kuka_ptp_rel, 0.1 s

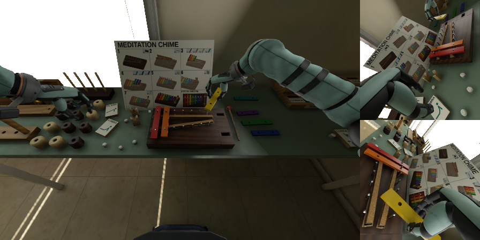R joints 86 59 -51 89 114 -78 11, 621 -136 908, 0 0 -100, 54 84 0, 20, tips 12 21 105, 18 53 106, 3 54 105. L joints 67 105 -41 120 122 -61 20, 492 302 950, 0 0 -100, -82 58 0, 17, tips 12 -19 105, 12 -60 106, 5 -37 62. Torso joints 133. Base. Head 0 34. Camera 227 1 1234, 64 0 -77, 0 -100 0

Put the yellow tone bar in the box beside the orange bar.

R: PTP_REL {A1 0.74, A2 -2.14, A3 -0.25, A4 -0.16, A5 0.97, A6 -0.98, A7 -1.62}
R: GRIP(4.8)
L: GRIP(16.9)
